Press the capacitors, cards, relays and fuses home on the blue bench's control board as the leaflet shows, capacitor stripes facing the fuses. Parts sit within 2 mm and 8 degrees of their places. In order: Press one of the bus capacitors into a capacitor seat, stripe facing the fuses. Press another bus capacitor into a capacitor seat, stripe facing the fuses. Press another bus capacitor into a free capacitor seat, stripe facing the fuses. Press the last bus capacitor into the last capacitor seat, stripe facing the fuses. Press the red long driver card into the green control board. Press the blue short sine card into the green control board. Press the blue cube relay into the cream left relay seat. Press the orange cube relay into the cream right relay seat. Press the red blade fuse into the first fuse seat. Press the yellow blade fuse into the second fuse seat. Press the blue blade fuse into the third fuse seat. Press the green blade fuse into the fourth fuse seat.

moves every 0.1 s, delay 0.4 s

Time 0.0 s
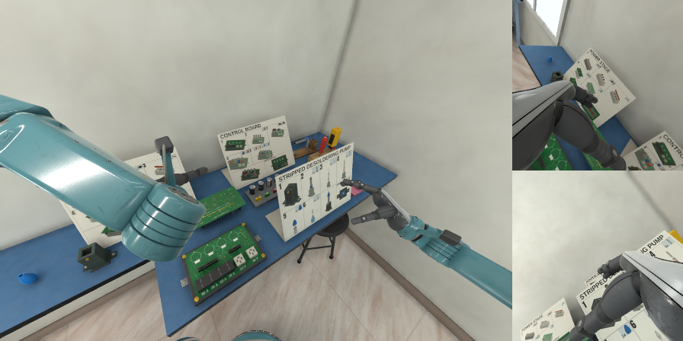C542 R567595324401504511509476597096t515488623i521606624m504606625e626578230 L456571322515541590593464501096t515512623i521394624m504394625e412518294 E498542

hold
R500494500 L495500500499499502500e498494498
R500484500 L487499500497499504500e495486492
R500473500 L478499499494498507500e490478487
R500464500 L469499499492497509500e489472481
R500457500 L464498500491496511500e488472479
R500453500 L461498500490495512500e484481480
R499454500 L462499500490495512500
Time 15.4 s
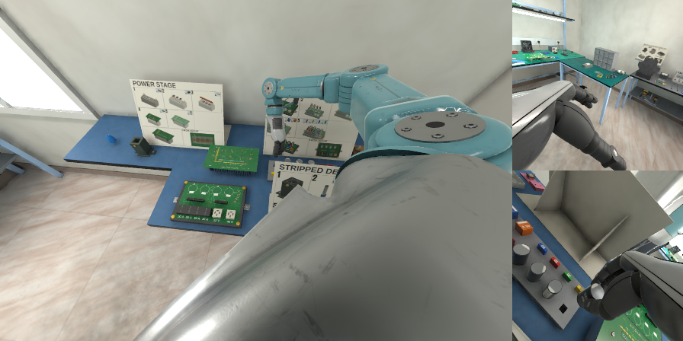C556 R521630364500600501503501400022t515530624i521567625m504566625e563555344 L381565250440564547562500579096t515512623i521394624m504394625e390499200 E456556

R451483482500518500500
R450488481500519500500
R449493481499519500500
R449497481499518501500
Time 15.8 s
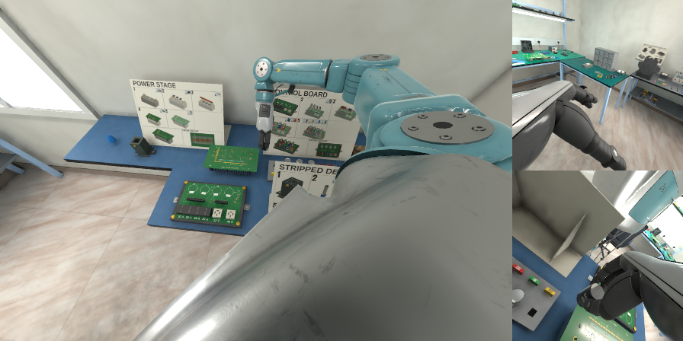C556 R507614359501600501481501402021t515530624i522567625m504565624e563551345 L381565250440564547562500579096t515512623i521394624m504394625e390499201 E456556

R449502481500518501500t503524491i499481494e477502502
R449506481500519500500
R450511482500519500500
R451517483500518500500
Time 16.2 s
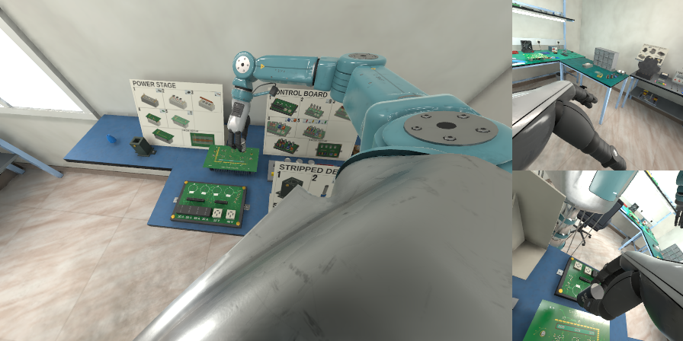C556 R485609351502600500455501411021t515530624i521567625m504565625e556551346 L381565250440564547562500579096t515512623i521394624m504394625e390499201 E456556

R453522483501518500500
R455527483501518500500
R459533485500517501500
R463537487500515501500
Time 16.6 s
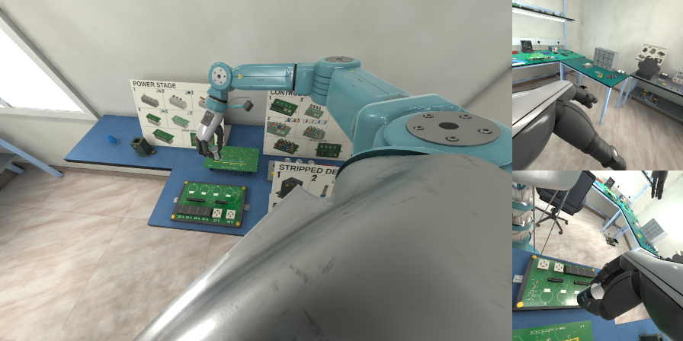C556 R463611343502600499433501426021t515530624i522567625m504565625e544554347 L380566250440564547562500579096t515512623i521394624m504394625e390499201 E456556

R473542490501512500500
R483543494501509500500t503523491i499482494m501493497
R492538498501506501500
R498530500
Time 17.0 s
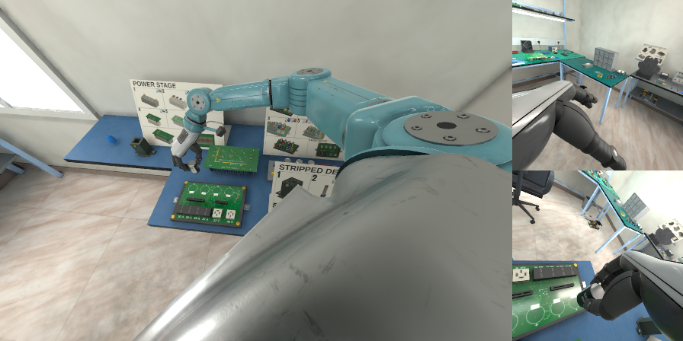C556 R444622336502600499416501446021t515530624i522567625m504565625e530559344 L380566250440564547562500579096t515512623i521394624m504394625e390499201 E456556

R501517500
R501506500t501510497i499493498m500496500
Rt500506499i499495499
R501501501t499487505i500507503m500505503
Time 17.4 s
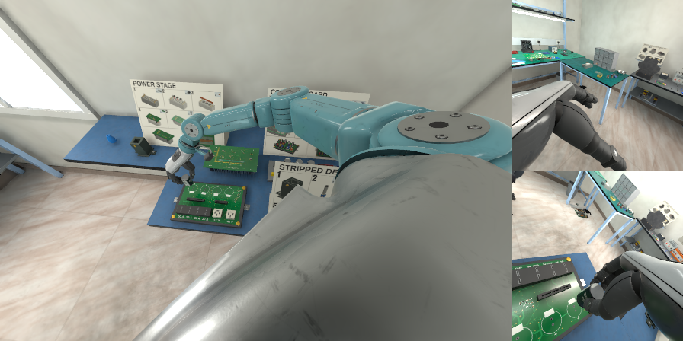C556 R435638333502600498409501459021t515530624i522567625m504565624e522567339 L380566250440564547562500579096t515512623i521394624m504394625e390499201 E456556

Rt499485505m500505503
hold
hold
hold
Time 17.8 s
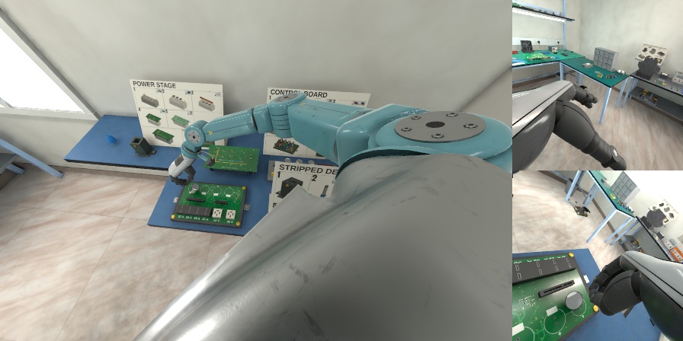C556 R435643333502600499409501459000t516546619i521555623m504557622e521570338 L380566250440564547562500579096t515512623i521394624m504394625e390499201 E456556

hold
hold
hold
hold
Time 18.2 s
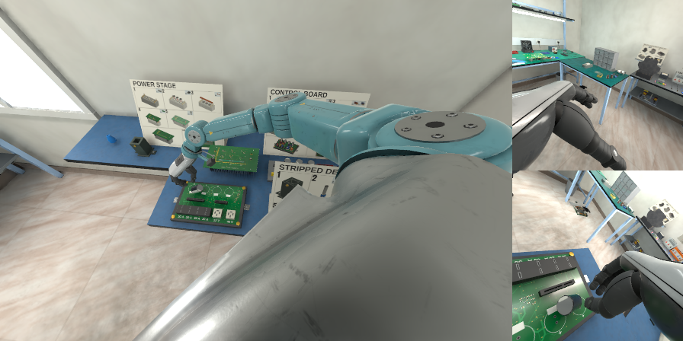C556 R435643333502600499409501459015t515532624i521562625m504562625e522570338 L380566250440564547562500579096t515512623i521394624m504394625e390499201 E456556

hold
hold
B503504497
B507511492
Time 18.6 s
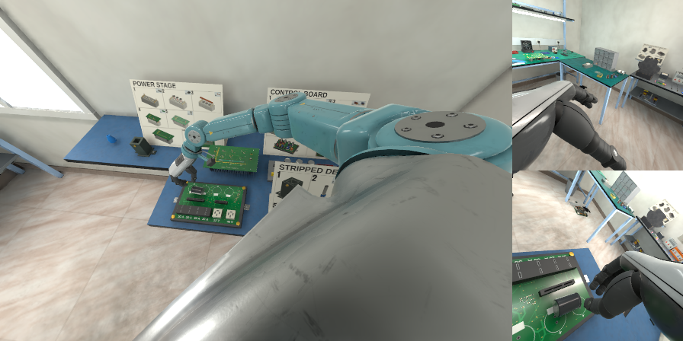C556 R435643333502600499409501459016t515531624i521562625m504562625e522570338 L380566250440564547562500579096t515512623i521394624m504394625e390499201 E456556

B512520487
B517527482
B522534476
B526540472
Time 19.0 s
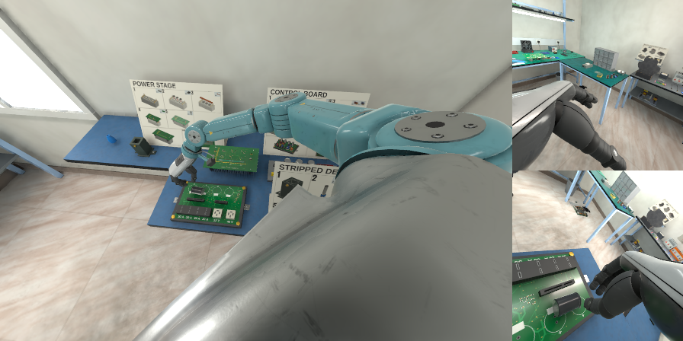C556 R435643333502600499409501459016t515531624i521562625m504562625e521570338 L380565250440564547562500579096t515512623i521394624m504394625e390499201 E456556

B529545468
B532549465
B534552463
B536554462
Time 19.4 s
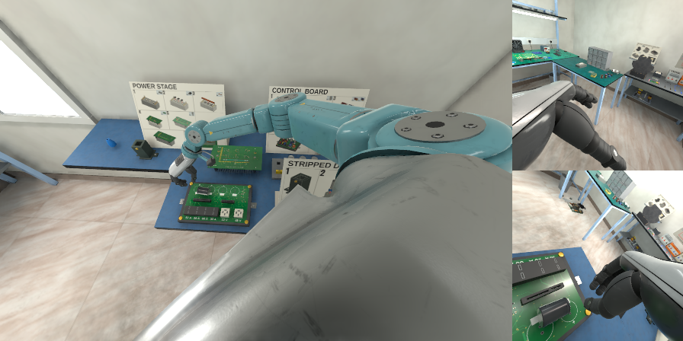C556 R435643333502600499409501459016t515531624i521562625m504562625e521570338 L380565250440564547562500579096t515512623i521394624m504394625e390499201 E456556

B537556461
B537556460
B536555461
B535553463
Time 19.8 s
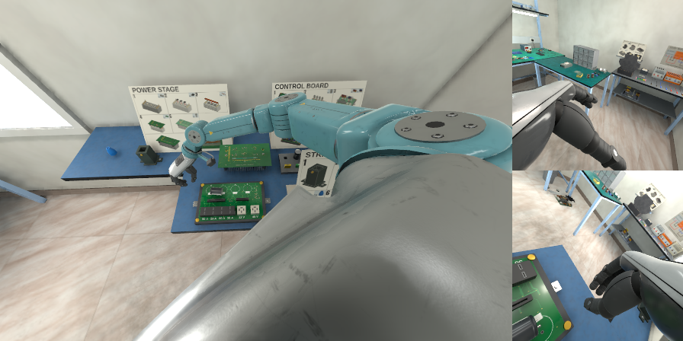C556 R435643333502600499409501459016t515531624i521562625m504562625e521570338 L380565250440564547562500579096t515512623i521394624m504394625e390499201 E456556

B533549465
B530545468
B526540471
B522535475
